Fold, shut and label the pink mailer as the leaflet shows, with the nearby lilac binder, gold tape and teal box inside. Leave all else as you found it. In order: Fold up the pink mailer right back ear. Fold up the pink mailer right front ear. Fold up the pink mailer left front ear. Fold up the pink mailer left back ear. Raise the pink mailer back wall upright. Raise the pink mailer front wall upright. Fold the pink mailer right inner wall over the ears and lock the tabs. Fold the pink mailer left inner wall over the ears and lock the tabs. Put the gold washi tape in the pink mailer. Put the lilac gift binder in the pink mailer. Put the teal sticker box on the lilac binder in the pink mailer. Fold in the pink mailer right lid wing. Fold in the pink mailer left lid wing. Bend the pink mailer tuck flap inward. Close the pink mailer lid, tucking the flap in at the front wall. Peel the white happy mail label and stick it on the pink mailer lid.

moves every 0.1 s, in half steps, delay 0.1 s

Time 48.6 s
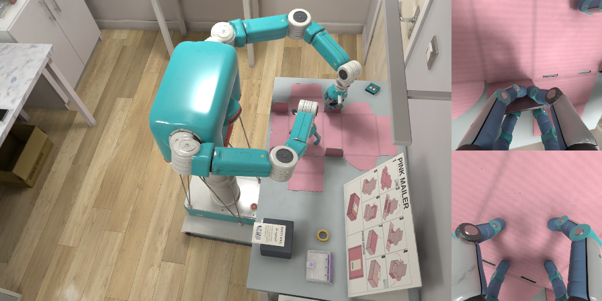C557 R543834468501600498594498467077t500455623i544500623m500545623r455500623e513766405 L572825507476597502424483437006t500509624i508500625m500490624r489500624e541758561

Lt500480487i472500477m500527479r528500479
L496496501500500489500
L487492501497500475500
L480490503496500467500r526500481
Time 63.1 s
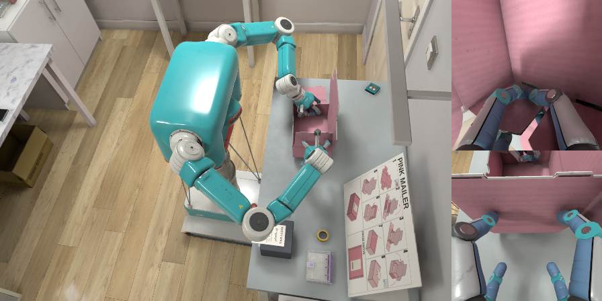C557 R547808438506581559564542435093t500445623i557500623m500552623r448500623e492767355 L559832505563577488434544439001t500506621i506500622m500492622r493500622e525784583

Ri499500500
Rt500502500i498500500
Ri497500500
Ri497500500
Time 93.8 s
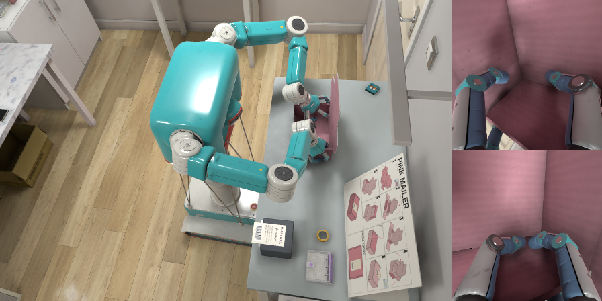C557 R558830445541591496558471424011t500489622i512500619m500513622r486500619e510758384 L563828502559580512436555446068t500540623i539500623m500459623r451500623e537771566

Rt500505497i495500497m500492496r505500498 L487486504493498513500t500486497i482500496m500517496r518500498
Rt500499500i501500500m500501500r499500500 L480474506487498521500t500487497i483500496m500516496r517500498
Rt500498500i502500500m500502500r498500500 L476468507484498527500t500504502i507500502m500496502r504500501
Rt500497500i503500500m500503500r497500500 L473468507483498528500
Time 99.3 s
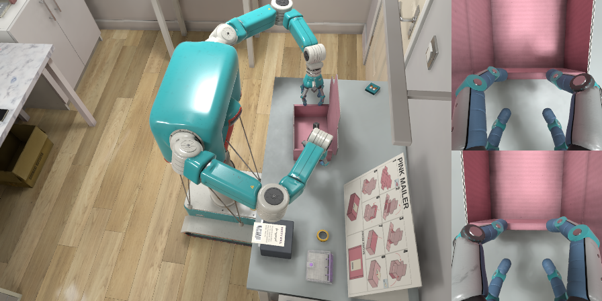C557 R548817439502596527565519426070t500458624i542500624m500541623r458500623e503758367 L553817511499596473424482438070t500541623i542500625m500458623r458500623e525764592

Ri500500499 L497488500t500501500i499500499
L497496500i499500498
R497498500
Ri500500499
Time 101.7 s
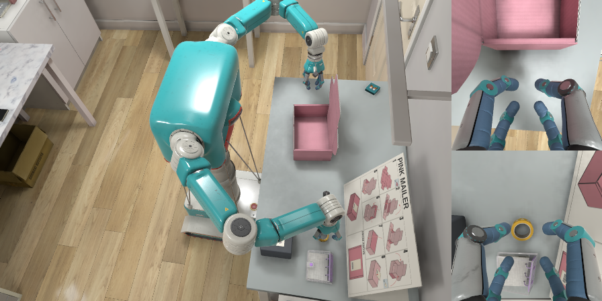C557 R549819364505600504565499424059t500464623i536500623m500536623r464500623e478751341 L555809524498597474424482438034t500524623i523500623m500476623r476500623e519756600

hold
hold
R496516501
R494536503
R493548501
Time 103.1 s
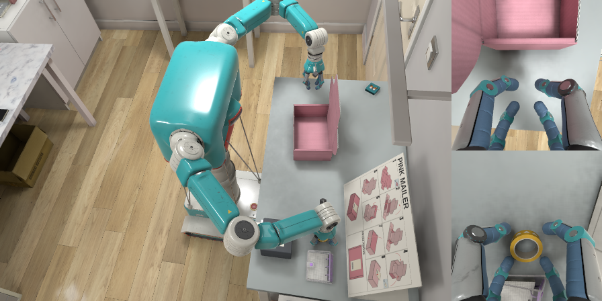C557 R548834364506600503565499424058t500464623i536500623m500535623r465500623e479759342 L555808524498597474424482438034t500524623i523500623m500476623r476500623e519756600

Rt500512500i488500500m500488500r512500500
Rt500511500i488500500m500488500r512500500
R500498500t500503498i495500498m500496498r504500498
Rt500506496i489500495m500489495r511500495
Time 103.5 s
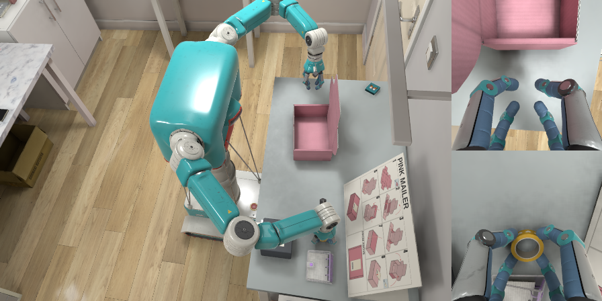C557 R548834365506600503565499424038t500476625i526500625m500527625r474500625e479758342 L555808524498597474424482438034t500524623i523500623m500476623r476500623e519756600

Rt500511493i483500490m500483491r517500491
Ri483500492
hold
Rt500510496m500485494
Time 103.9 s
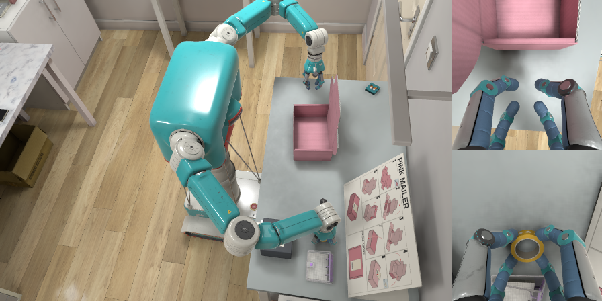C557 R548834365506600504565499424036t500476622i525500623m500526623r475500623e479759342 L555809524498597474424482438034t500524623i523500623m500476623r476500623e519756600

Rr516500494
hold
R499492501
R500468500
R500438500
R499414501
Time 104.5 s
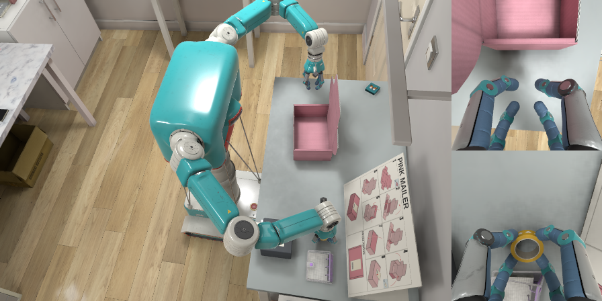C557 R548830365506600504565499424037t500476622i525500623m500526623r475500623e479758342 L555809524498597474424482438034t500524623i523500623m500476623r476500623e519756600

R497404506
R496414524
R496436547
R495462572
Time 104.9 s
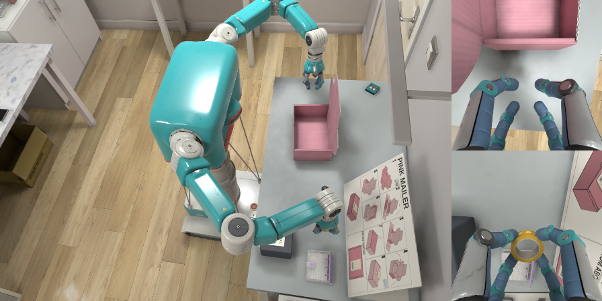C557 R548812368506600504565499424037t500476622i525500623m500526623r475500623e477749341 L555808524498597474424482438034t500524623i523500623m500476623r476500623e519756600

R494482593e532488521
R491494605
R490496609 L499496501
R491496607
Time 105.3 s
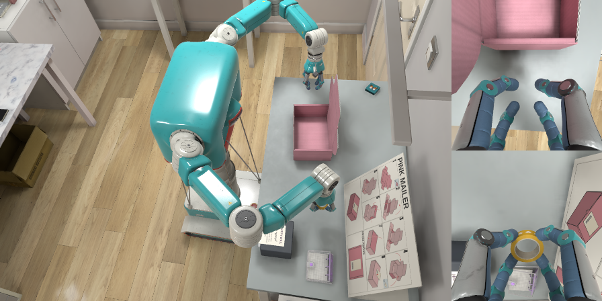C557 R547809388506600504565499424037t500476622i525500623m500526623r475500623e483746345 L555809524498597474424482438034t500524623i523500623m500476623r476500623e519757600

R494496607
R492498609
R492498609
R491498607
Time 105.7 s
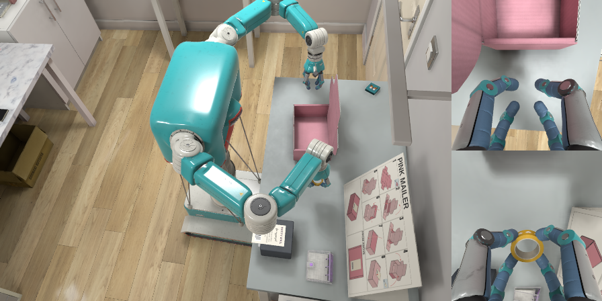C557 R546809412506600503565499424037t500476622i525500623m500526623r475500623e494748355 L555808524498597474424482438034t500524623i523500623m500476623r476500623e519757600

R492496609
R492496609
R491496607
R491498607
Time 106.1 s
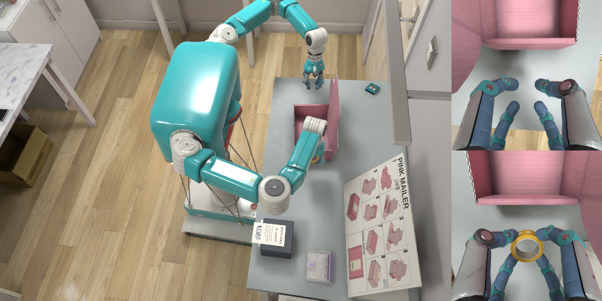C557 R545809435506600503565498424037t500476622i525500623m500526623r475500623e504749369 L555808524498597474424482438034t500524623i523500623m500476623r476500623e519757600

R492498603501500501500
R494498585
R495496566
R496496535
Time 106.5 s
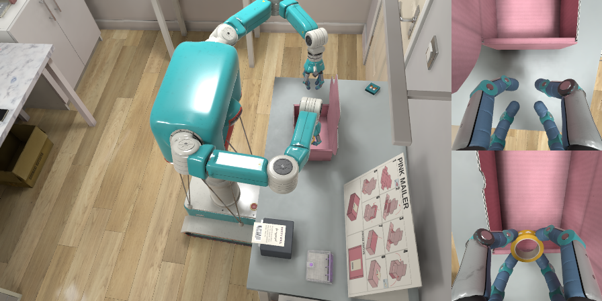C557 R545809456505600504565499424037t500476622i525500623m500526623r475500623e512750386 L555808524498597474424482438034t500524623i523500623m500476623r476500623e519757600

hold
hold
hold
R497516500
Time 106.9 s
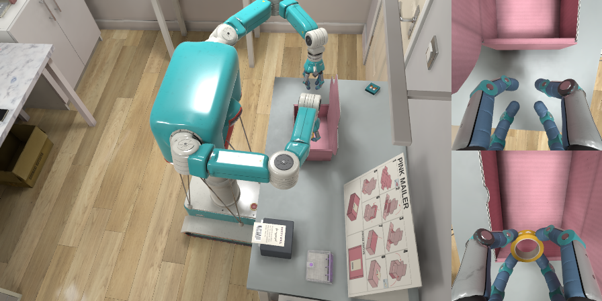C557 R544809459506600504564499424037t500476622i525500623m500526623r475500623e513750390 L555808524498597474424482438034t500524623i523500623m500476623r476500623e519757600

R496540501
R496562501
R497574500
R496574501
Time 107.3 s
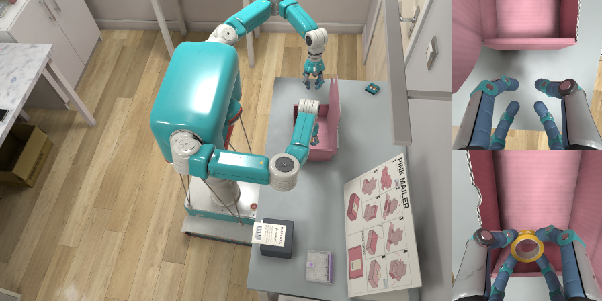C557 R544819459506600504565499424037t500476622i525500623m500526623r475500623e513754391 L555808524498597474424482438034t500524623i523500623m500476623r476500623e519757600

R499566501
R499548501
R497530500
R497512500
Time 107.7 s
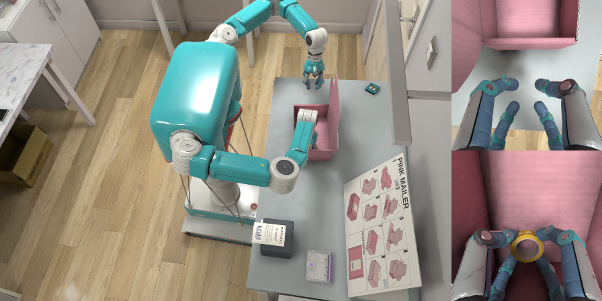C557 R544832459506600504565499424037t500476622i525500623m500526623r475500623e512763392 L555808524498597474424482438034t500524623i523500623m500476623r476500623e519757600

hold
R500498500i485500494m499484494r516500493
hold
Rt500508498i488500496m499488496r513500495
Rt500503499i496500499m500496499r504500499
Rt500499500i501500500m500501500r499500500
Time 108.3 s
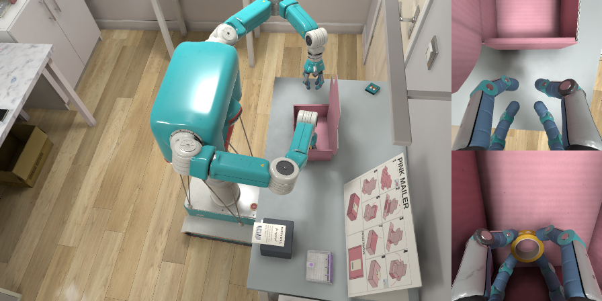C557 R544833459506600504565499424037t500475623i525500623m500526623r475500623e512764392 L555808524498597474424482438034t500524623i523500623m500476623r476500623e519757600

Rt500498500i502500500m500502500r498500500
Rt500497500i503500500m500503500r497500500
Rt500496500i504500500m500504500r496500500
Rt500496500i504500500m500504500r495500500
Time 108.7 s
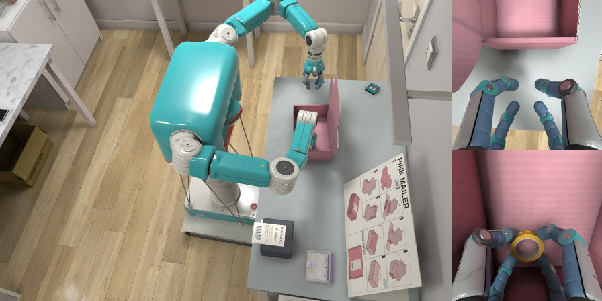C557 R544833459506600504565499424042t500473623i528500623m500528623r473500623e512764392 L555808524498597474424482438034t500524623i523500623m500476623r476500623e519757600

Rt500496500
Ri502500500m500502500
hold
Rm500501500
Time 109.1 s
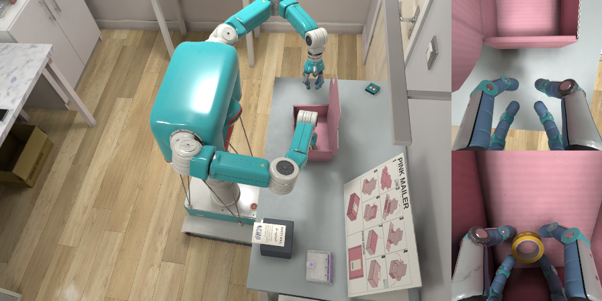C557 R544833459506600504565499424050t500468623i532500623m500532623r468500623e512764392 L555808524498597474424482438034t500524623i523500623m500476623r476500623e519757600

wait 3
R497494500
R497478500
R499456501
R500434500
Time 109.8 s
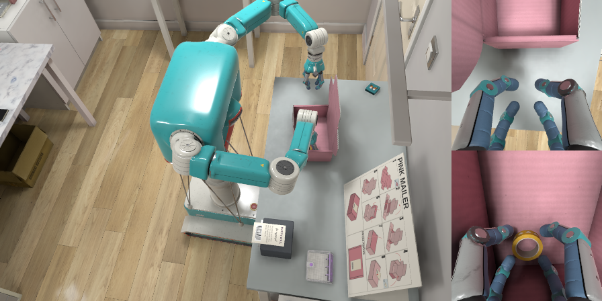C557 R544830459506600504565499424051t500468623i532500623m500533623r468500623e512763392 L555808524498597474424482438034t500524623i523500623m500476623r476500623e519757600

R500418497t500496500i505500500m500504500r496500500
R499410493500498500500t500487500i513500500m500512500r487500500
R499416479499496499500t500480500i521500500m500520500r480500500
R497444446499492499500t500475500i526500500m500526500r474500500
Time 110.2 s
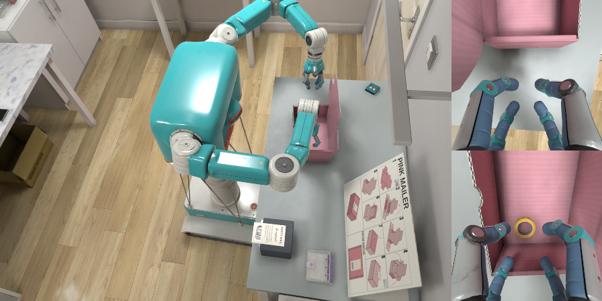C557 R544813458506600504565499424065t500460623i539500624m500539623r461500623e513754390 L555808524498597474424482438034t500524623i523500623m500476623r476500623e519757600

R499476414499486499500t500473500i528500500m500528500r472500500
R499494394499484501500t500481500i522500499m500522499r478500499
R498498393499482501500
R498498393499482499500t500495499
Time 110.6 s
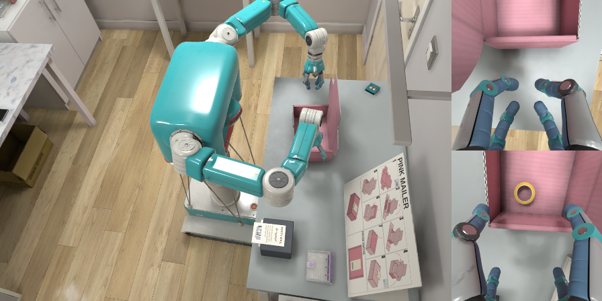C557 R544808439506600504572498431125t500431624i570500624m500569624r431500624e508749376 L555808524498597474424482438034t500524623i523500623m500476623r476500623e519757600

R498498393499482499500m500502500r498500500
R498500393499484499500t500498500e448490428
R499502394499484499500
R500502393499482499500
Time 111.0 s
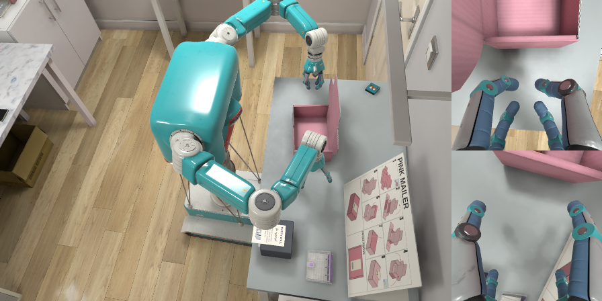C557 R543809415506600504581497441126t500427623i573500623m500573623r427500623e497748358 L555808524498597474424482438034t500524623i523500623m500476623r476500623e519757600

R499502391497482500500
R499500391497484500500
R499500394499484499500
R500500395499482499500
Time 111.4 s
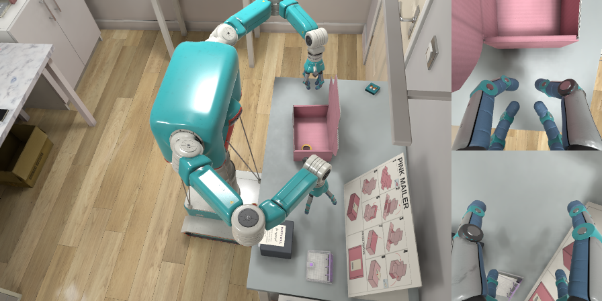C557 R543810392506600503588497452126t500427623i573500623m500573623r427500623e485747346 L555808524498597474424482438034t500524623i523500623m500476623r476500623e519757600

R500502393499482499500
R500502393499482499500
R499500391497482497500
R499500391497482497500e466492483
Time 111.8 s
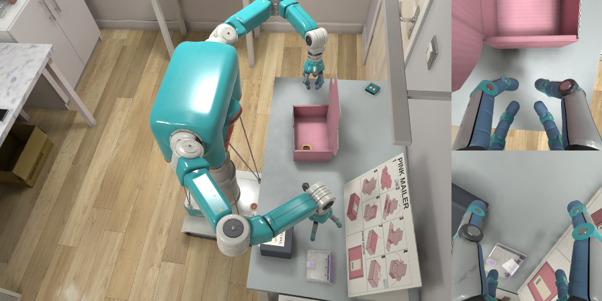C557 R543810368506600504593496464126t500427623i573500623m500573623r427500623e474747339 L555808524498597474424482438034t500524623i523500623m500476623r476500623e519757600

R499502391499484499500
R500510398497484500500
R499522405497482500500
R499532428499484499500
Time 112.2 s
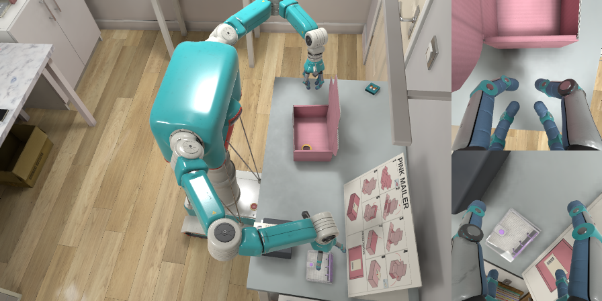C557 R542812346506600503597495476126t500427623i573500623m500573623r427500623e468746336 L555808524498597474424482438034t500524623i523500623m500476623r476500623e519756600

R497536452499490499500
R499524479499494499500
R500506494
hold
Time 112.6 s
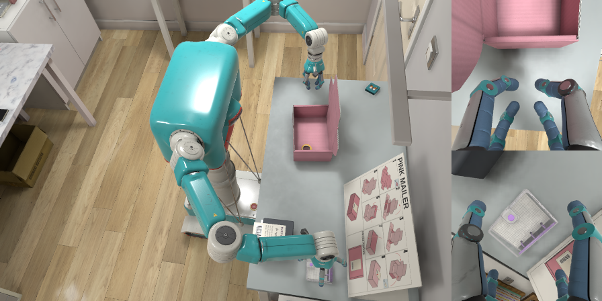C557 R542819337506600503598494483126t500427623i573500623m500573623r427500623e467750336 L555808524498597474424482438034t500524623i523500623m500476623r476500623e519756600

hold
R496516501
R492534503
R489546503
R493546501500498500500
